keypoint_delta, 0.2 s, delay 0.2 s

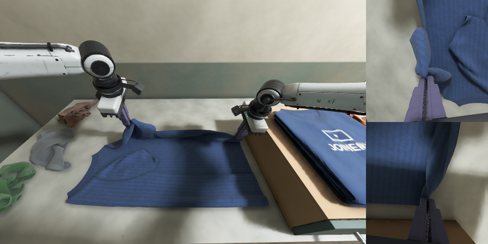R 259 437 371, 0 98 19, 0 -19 98, 4. L -229 336 364, -13 96 24, 2 25 -97, 4. Base. Head 0 43. Camera 1291, 0 68 73, 100 0 0

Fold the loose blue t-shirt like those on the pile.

R500506479500496525500494516 L498525457506497514500498504 B500500500 E499500
